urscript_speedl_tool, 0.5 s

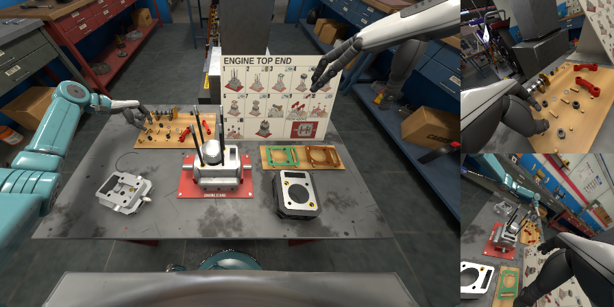R 218 168 252, 0 100 0, -87 0 50, 96, tips 15 -12 123, 21 106 124, 4 106 125. L -338 443 454, 35 93 -13, -34 -1 -94, 12, tips 15 -28 124, 15 -65 125, 6 -44 75. Base. Head 0 55. Camera 495, 0 82 57, 100 0 0

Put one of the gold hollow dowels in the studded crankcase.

speedl(in_tool([0.000, 0.000, 0.000, 0.00, 0.00, 0.00]), a=5) # right
rq_move(0) # right
set_thumb([0.000, 0.000, 0.000]) # right
set_index([0.000, 0.000, 0.000]) # right
set_middle([0.000, 0.000, 0.000]) # right
speedl(in_tool([-0.009, -0.001, 0.016, 0.01, 0.00, 0.00]), a=5) # left
rq_move(224) # left
set_thumb([0.000, 0.000, 0.000]) # left
set_index([0.000, 0.000, 0.000]) # left
set_middle([0.000, 0.000, 0.000]) # left
set_base([0.000, 0.000, 0.000])
set_head([0.00, 0.00])
